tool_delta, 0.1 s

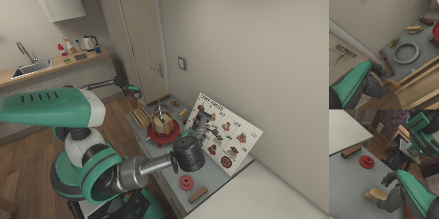R 66 756 516, 0 100 -1, -84 0 -54, 44, tips 15 18 124, 24 76 125, 6 76 125, -10 40 66, -21 38 59. L -308 699 1016, 0 100 0, -87 0 -50, 16, tips 15 -31 124, 24 -63 125, 6 -62 125, -10 -40 66, -22 -39 60. Base. Camera 831, -7 64 76, 99 11 0

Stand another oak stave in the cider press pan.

R500500500t500500500i500500500m500500500r500500499l500500500 L500500505500500499493t500496500i500504500m500505500l500500500 B500500500
